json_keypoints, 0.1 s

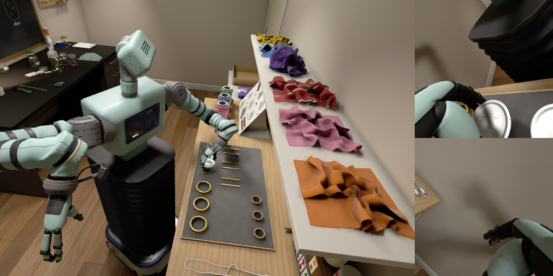R 359 -461 320, 0 0 -100, 50 -87 0, 81, tips 13 -10 103, 18 89 104, 3 90 105. L 325 188 60, -1 -1 -100, 23 97 -1, 62, tips 13 -3 104, 18 -79 105, 3 -78 106. Base. Camera 758 -533 852, -42 67 -61, 81 58 7
{"right": {"points": [359.4, -461.6, 440.4, 334.1, -417.8, 320.6, 384.4, -504.9, 320.3], "thumb": [12.6, -10.3, 103.3], "index": [17.8, 89.0, 104.3], "middle": [3.4, 89.6, 105.3]}, "left": {"points": [326.0, 188.6, 180.2, 334.1, 227.6, 59.7, 315.0, 147.5, 60.7], "thumb": [12.9, -3.4, 104.2], "index": [17.9, -79.1, 105.2], "middle": [3.4, -77.5, 105.6]}, "base": [0.0, 0.0, 0.000]}

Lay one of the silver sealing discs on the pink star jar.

{"right": {"points": [358.9, -460.7, 440.9, 333.6, -417.1, 321.0, 383.9, -504.2, 320.9]}, "left": {"points": [317.2, 239.0, 199.0, 317.2, 278.3, 78.7, 310.4, 198.2, 79.4], "thumb": [13.0, -4.7, 104.2], "index": [17.9, -77.8, 105.3], "middle": [3.4, -77.2, 105.7]}, "base": [0.1, -0.1, -0.001]}
